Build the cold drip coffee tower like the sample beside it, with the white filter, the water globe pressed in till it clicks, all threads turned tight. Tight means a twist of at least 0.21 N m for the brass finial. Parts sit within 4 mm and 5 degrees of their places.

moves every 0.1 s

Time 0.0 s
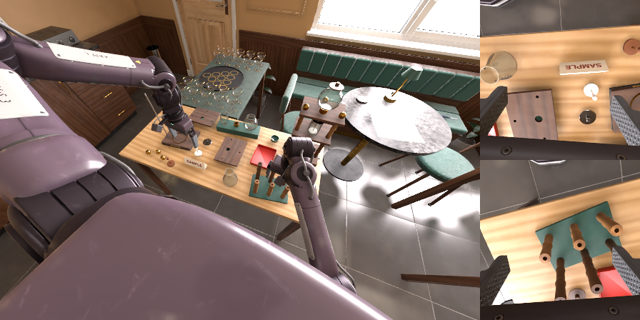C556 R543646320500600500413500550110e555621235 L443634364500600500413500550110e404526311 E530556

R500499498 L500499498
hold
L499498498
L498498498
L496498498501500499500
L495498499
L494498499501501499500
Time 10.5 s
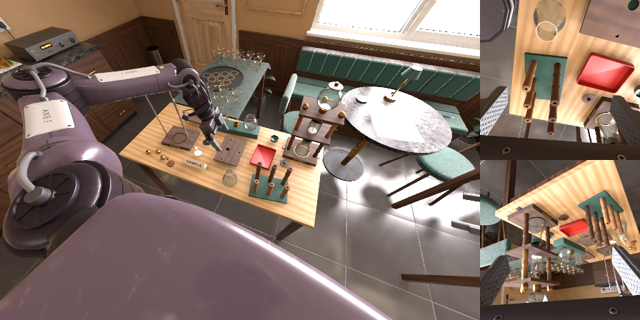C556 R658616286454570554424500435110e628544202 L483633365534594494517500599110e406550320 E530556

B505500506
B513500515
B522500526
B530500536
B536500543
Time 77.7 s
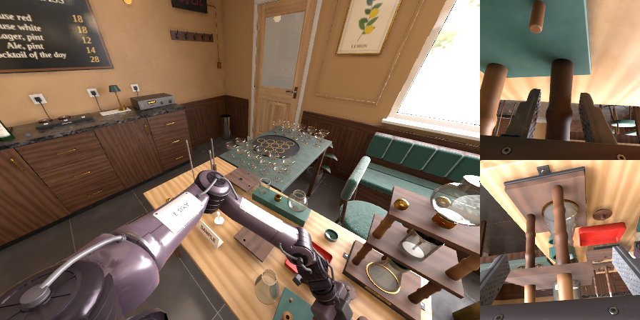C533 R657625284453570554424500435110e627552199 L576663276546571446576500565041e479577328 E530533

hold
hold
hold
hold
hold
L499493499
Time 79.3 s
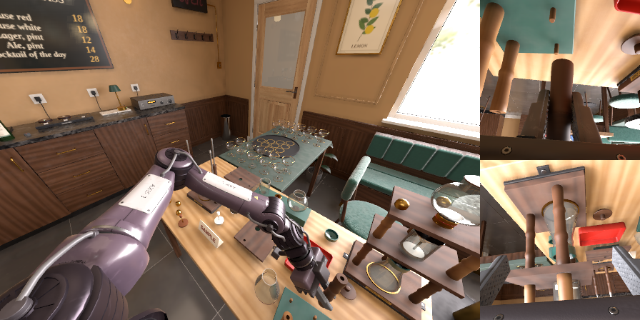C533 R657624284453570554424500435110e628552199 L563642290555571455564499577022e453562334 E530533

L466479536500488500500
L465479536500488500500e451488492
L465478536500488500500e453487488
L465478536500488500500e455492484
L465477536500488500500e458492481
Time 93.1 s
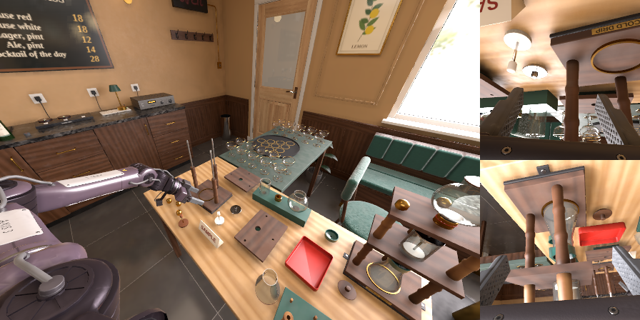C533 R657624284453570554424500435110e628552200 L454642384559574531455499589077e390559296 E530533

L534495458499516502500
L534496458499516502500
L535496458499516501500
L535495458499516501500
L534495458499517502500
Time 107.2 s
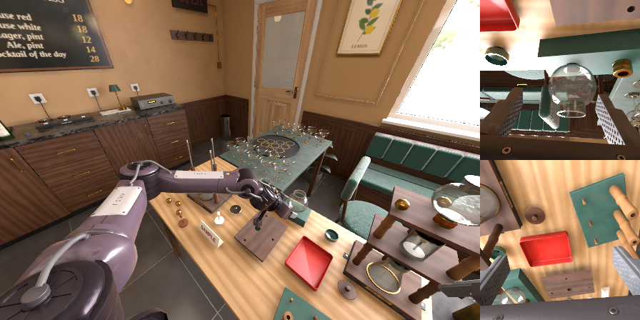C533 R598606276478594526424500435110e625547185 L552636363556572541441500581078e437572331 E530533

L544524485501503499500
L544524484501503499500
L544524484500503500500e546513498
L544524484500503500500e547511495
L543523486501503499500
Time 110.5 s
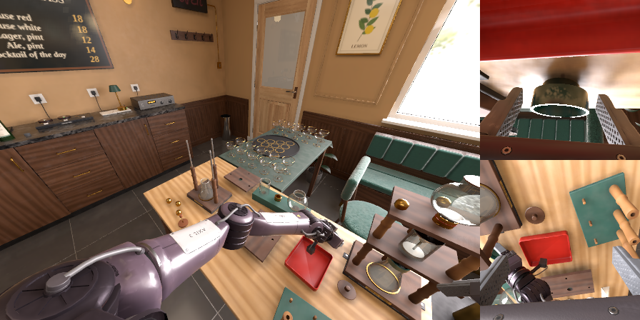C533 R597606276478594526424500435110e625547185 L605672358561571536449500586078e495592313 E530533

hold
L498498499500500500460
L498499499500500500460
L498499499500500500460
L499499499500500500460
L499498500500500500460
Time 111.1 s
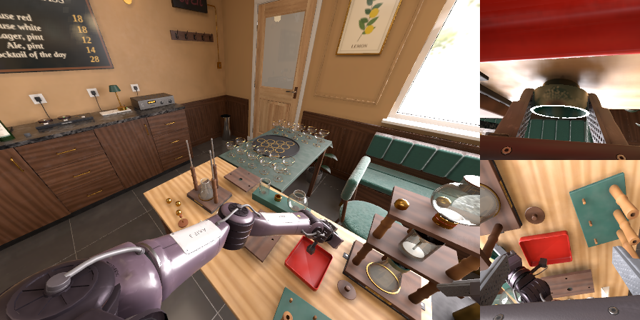C533 R597606276478594526424500435110e625547185 L605672358561571536449500586054e496592313 E530533

L498498499500500500490
L498498499500500500490
L498498500500500499490
hold
L498499499500500500500
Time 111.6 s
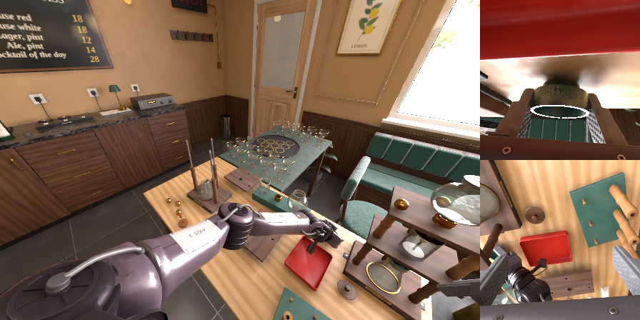C533 R597606276478594526424500435110e625547185 L605672358561571536449500586054e495592313 E530533

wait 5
L498498499
hold
L498498499
hold
hold
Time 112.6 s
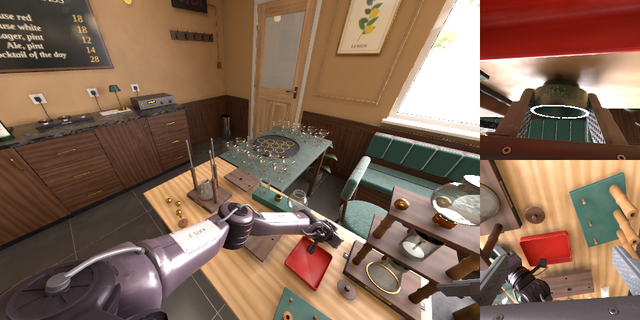C533 R597606276478594526424500435110e625547185 L605672358561571536449500586054e495592313 E530533

Le505494499
Le508490499
Le509489499
Le509489498
Le509490497
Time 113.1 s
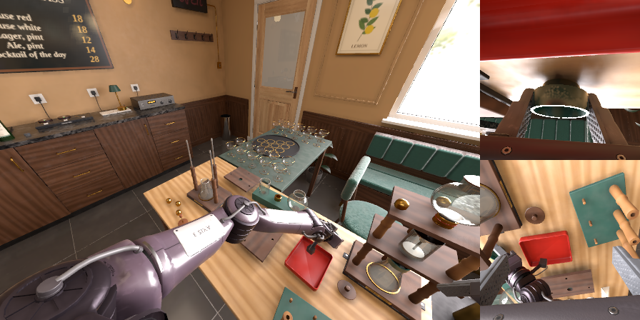C533 R597606276478594526424500435110e625547185 L605672358561571536449500586054e498587314 E530533

Le509490497
Le509490496
L498498499e509492496
Le506496496
hold
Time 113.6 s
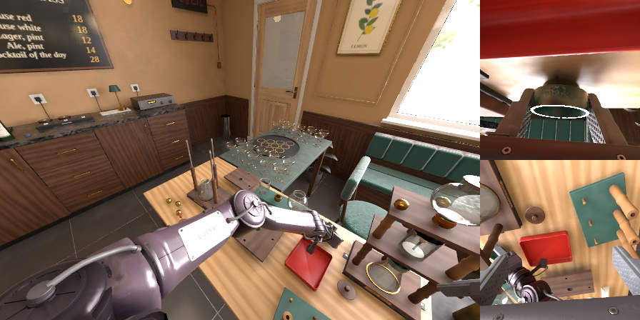C533 R597606276478594526424500435110e625547185 L605672358561571536449500586054e501582314 E530533

hold
L498498499
L498494499
L497487499
L491480500500499500500e487490514
L482475501500498500500e479484521
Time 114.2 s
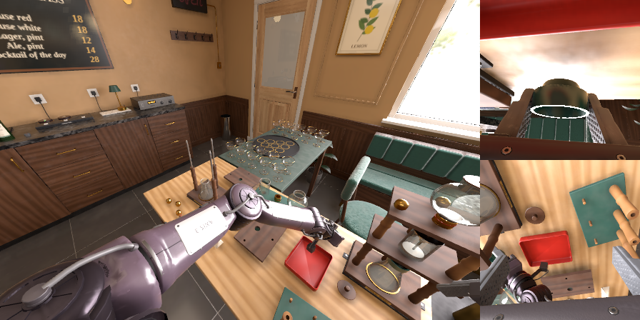C533 R597606276478594526424500435110e624547185 L603667358560571537448500586054e497578318 E530533

L470473502500497500500
L459475502500495500500
L452479504500493500500e461479522
L448483505500493500500e459483518
L447487507500493500500e459486514
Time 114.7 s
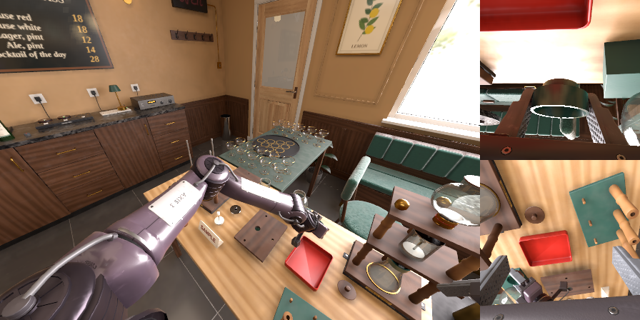C533 R597606276478594526424500435110e625547185 L581655359556571543440500580054e476566331 E530533

L447489510500492500500e460486511
L451491513500493500500e462489508
L457492514500494500500e467492504
L465494512500495500500e473495503
L472495510500496500500e480495501
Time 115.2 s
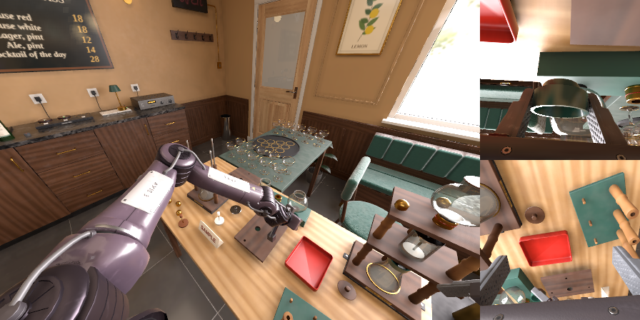C533 R598606276478594526424500435110e625547185 L557650365551570549431500572054e456560334 E530533

L480497507500497500500
L488497505
L494498502
L497499500
hold
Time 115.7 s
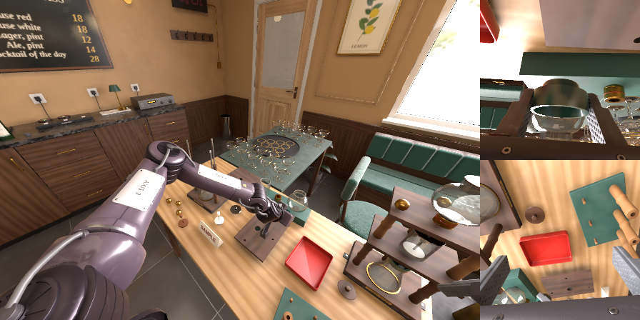C533 R598606276478594526424500435110e625547185 L551649368550571551429500570054e451558334 E530533

hold
hold
L499499500
hold
L500500501
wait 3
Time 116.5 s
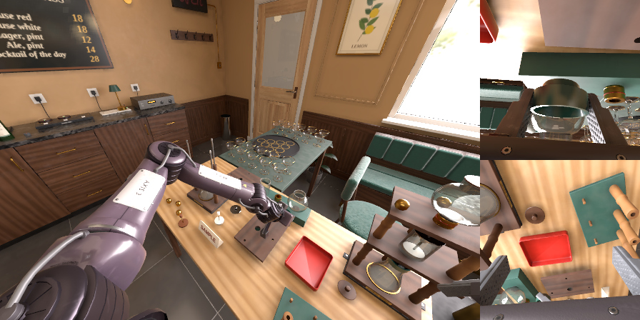C533 R598606276478594526424500435110e625547185 L551649368550571551429500570054e451559334 E530533

R499497499 L499497499
R499491499e501491503 L499490499e502492500
R499482500e501482503 L499482499e502483500
R498476499e500477503 L499476499e502479500
R498476499e500479503 L498475499e500481500
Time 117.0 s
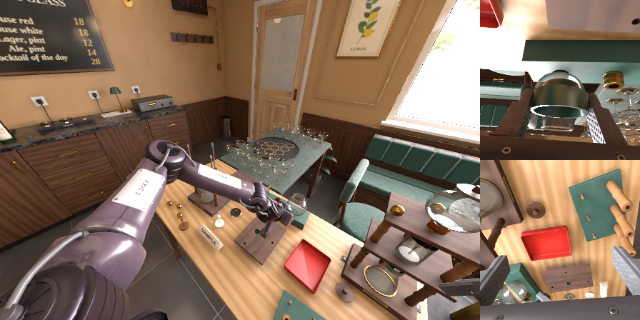C533 R598604276478594526424500435110e625547185 L552648368550570551429500570054e451559334 E530533

R499480499e501483503 L498480500e500484500
R499481499e501481503 L499482500e502483500
R499481500e501478502 L500481500e503481500
R499484500e501479502 L499484499e504482500
Re501488502 L498492499e504490500
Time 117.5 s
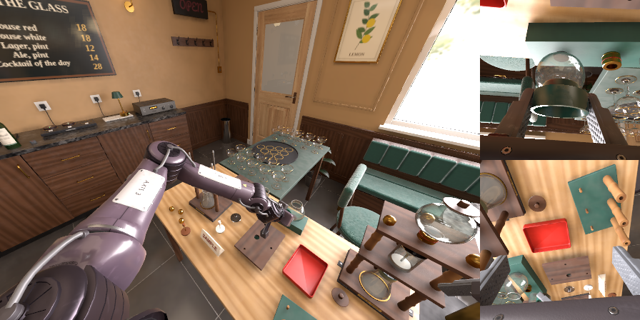C533 R598606276478594526424500435110e625548185 L551649368550571551429500570054e451559334 E530533

hold
hold
hold
R498498499
hold
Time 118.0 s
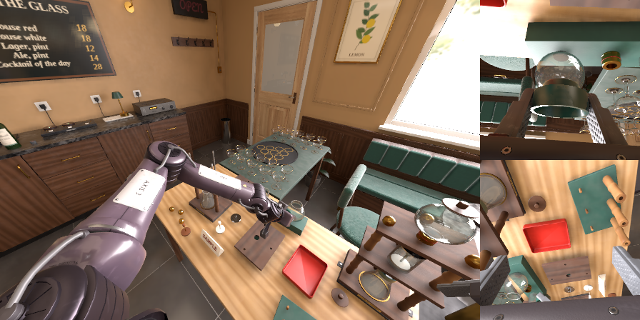C533 R598606276478594526424500435110e625547185 L551649368550571550429500570054e451559334 E530533

B501506500
L499499499 B504517500
B507530500
B510541500
B512550500
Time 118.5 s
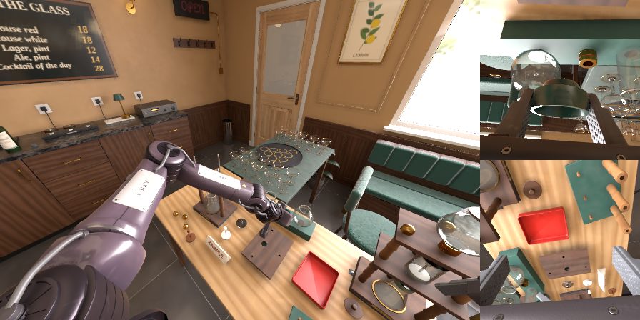C533 R597606277478594526424500435110e624547187 L550649369550571551429499570054e449559335 E530533

R497499501500500500500 B513556500
R499499499 B514559500
L501498497500500500500 B514558499
B513554499
B511549500
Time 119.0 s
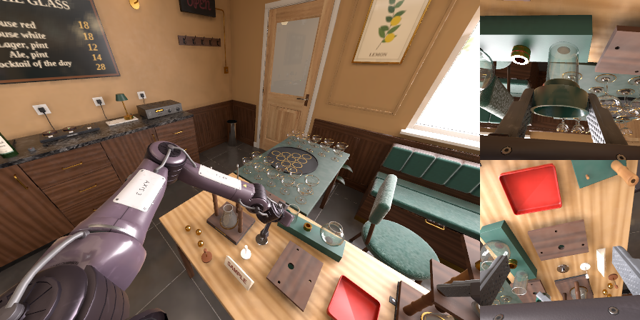C533 R598606276478594526424500435110e628547183 L552650368550571550429500570054e454559332 E530533

B510540500
B507530500
B504517500
hold
hold
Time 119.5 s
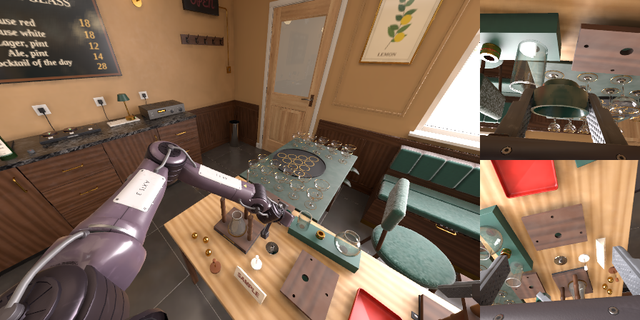C533 R598606275478594526424500435110e627548183 L552650367550571550429500570054e453558333 E530533

hold
hold
hold
hold
R498499500
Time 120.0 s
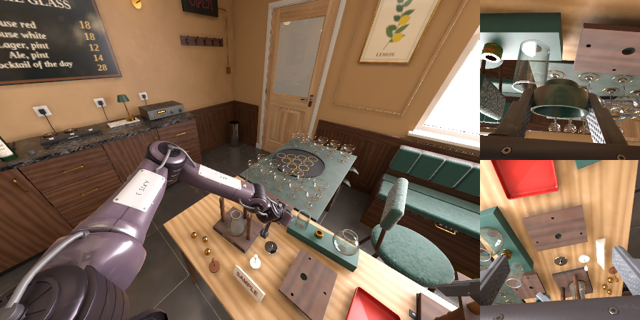C533 R598606276478594526424500435110e625547185 L551650368550571550429500570054e451559334 E530533

hold
hold
hold
L498493502
L497486505500499500500
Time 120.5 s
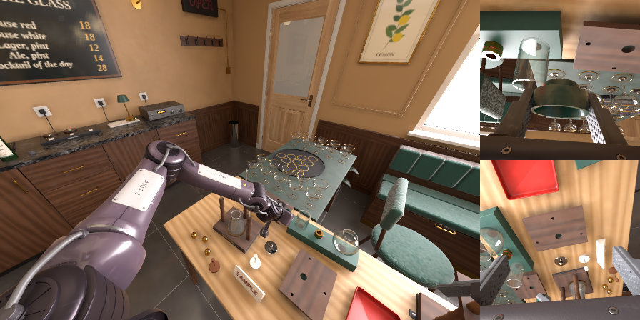C533 R598606276478594526424500435110e625547185 L551648368550571550429500570054e450558334 E530533

L496476509
L494467512500498500500e493485499
L491458515500498500500e490480498
L488452516500498500500e486481497
L480452515500497500500e480482495
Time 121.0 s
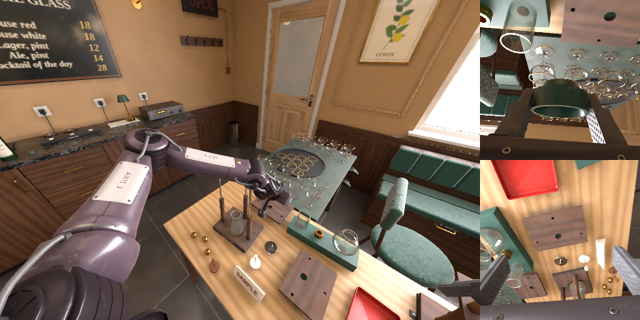C533 R598606276478594526424500435110e625547185 L546626376548571552426500567054e444549333 E530533

L474454512500496500500e476483493
L466458508500496500500e470484490
L460462503500496500500
L455467499500496500500
L452472498500495500500
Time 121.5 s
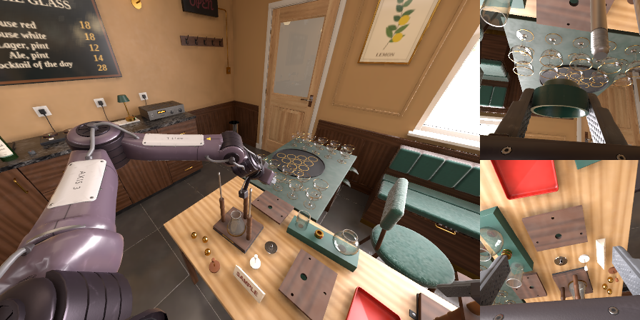C533 R598606276478594526424500435110e625547185 L526605379544571556421500561054e425542326 E530533

L450481499500495500500
L450490500500495500500
L455501501500496500500e469510480
L462511502500496501500e477512484
L471523501500496500500e483515488
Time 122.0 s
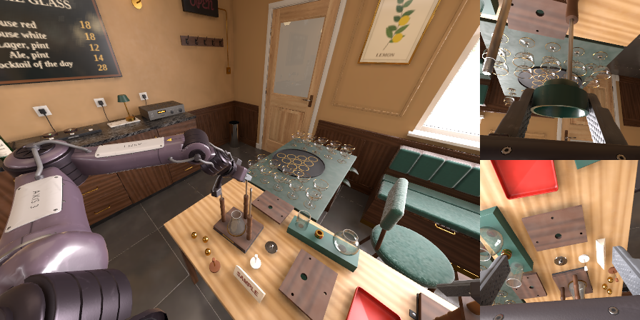C533 R598606276478594526424500435110e626547185 L504604379539571559417500555054e406548314 E530533

L480533500500497500500
L487543498500498500500
L492549496500498500500
L496552496501498500500
L498552496501498500500
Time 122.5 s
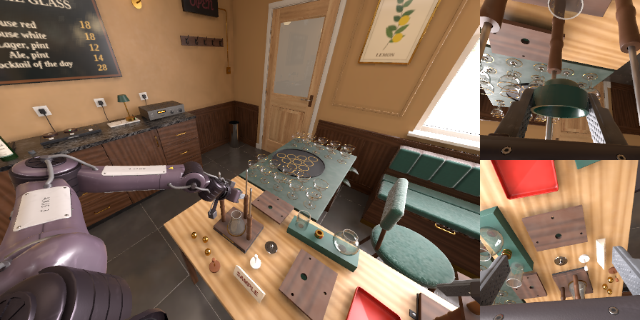C533 R598606276478594526424500435110e626547185 L497631378536571561414500551054e403555312 E530533

L499549497500498500500
L500543498e512513510
L501536498
L500528498
L500519499
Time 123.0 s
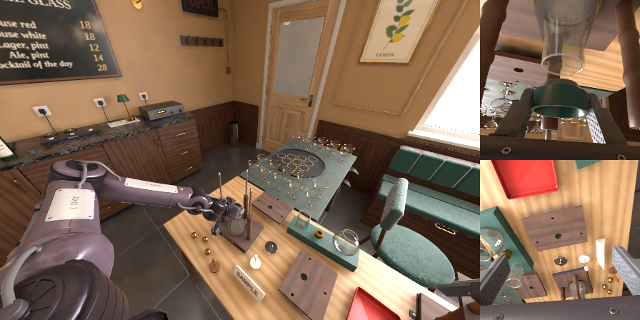C533 R598606276478594526424500435110e626547185 L497653378535571561413500550054e408562317 E530533

L500512499
hold
L499501499500499500500
L500499499
hold
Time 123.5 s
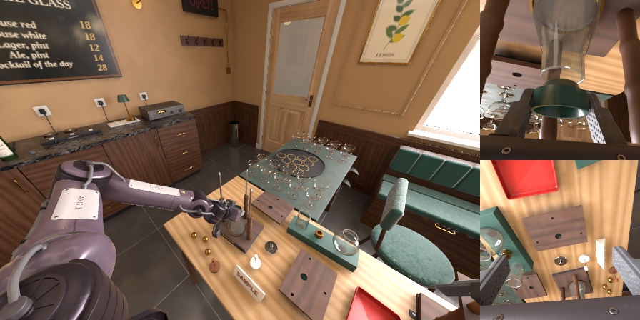C533 R598606276478594526424500435110e626547185 L497655378534571562413500549054e410563318 E530533

hold
hold
hold
L500499498
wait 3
L499501500
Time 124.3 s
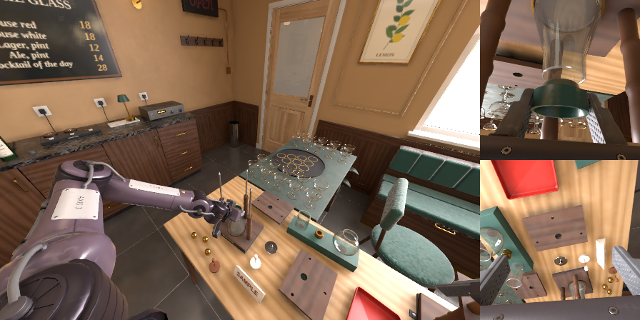C533 R598606276478594526424500435110e626547185 L497655378534571562413500549054e410563318 E530533

L499504502
L500507501
L500508500
L499508499e502507501
L499507499
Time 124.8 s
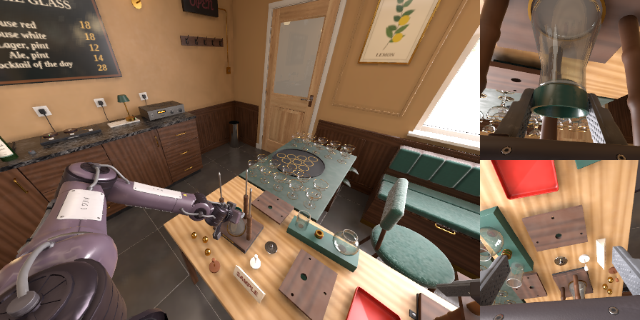C533 R598606276478594526424500435110e625547185 L497660378534571562413500549054e411565319 E530533

hold
L500500499
hold
hold
L500500499500500499519
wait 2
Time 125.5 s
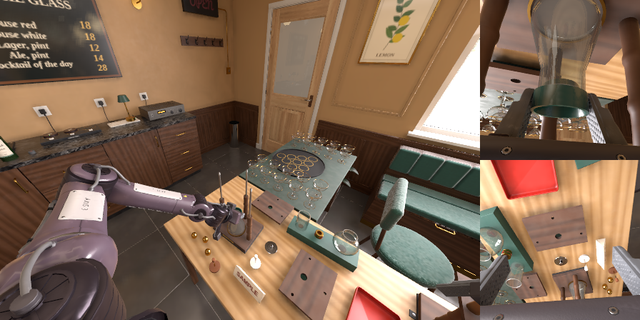C533 R598606276478594526424500435110e626547185 L497660378535571562413500549054e411566319 E530533

hold
L499500499
hold
R499498502 L498497497
R498497507501498501500 L497493494
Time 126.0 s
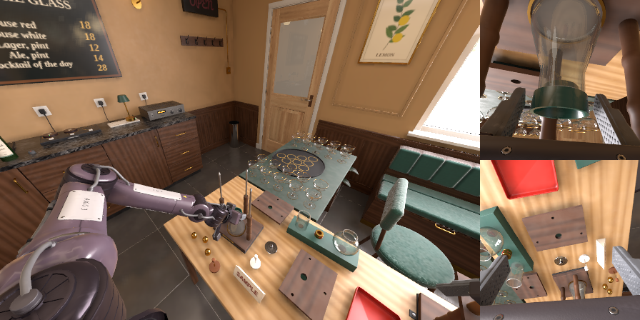C533 R598606277478594526424500435110e626547186 L497660378535571562413500549073e411566319 E530533

R496494516503496502500 L494488490
R495491526504494503500 L491483486
R494487536504493504500 L490480484500502500500
R493484544505491505500 L489477484499505501500
R491483548506490506500 L488471486498510502500
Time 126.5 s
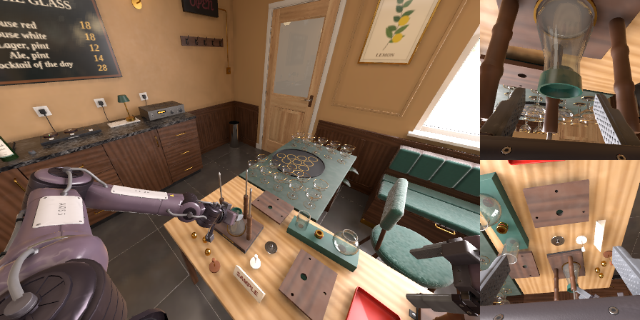C533 R595601291470591529431500427110e627542199 L493652371536571561414500551073e401563311 E530533

R491483550507490507500 L488464487498517502500
R491483549506490507500e494488544 L491459487497522503481
R491482548506490507500e490487546 L496454488496526504500
R492482549506490507500 L503453490496527504500
R493483549505490508500 L510454492497526504500
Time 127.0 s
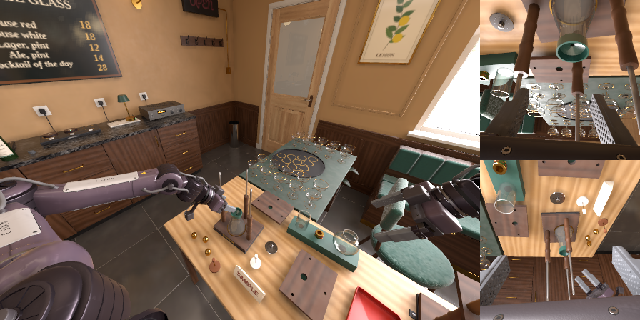C533 R590591322450581529449500414110e622535224 L490628364553577537443500582059e391560298 E530533

R493484547504490508500 L519456494498526505500
R494485542504491507500 L528457495498526505500
R495487535504493505500 L535461496498527505500
R497488527503495504500 L539466495499527505500e543477541
R498491519502496504500 L539475493500527505500e545474536
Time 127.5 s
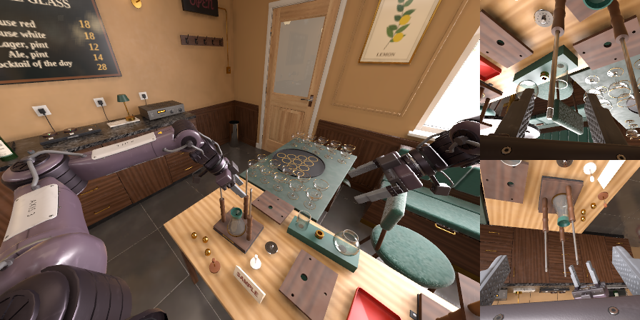C533 R586584344436573524464500407110e608532248 L505606361556583505491500600054e405553313 E530533

R499494512502497503500 L535486491501527506500
R499496505 L532499489501528507500
L530511486502530507500
L527523482504533508500
R500500498 L525532479505535508500
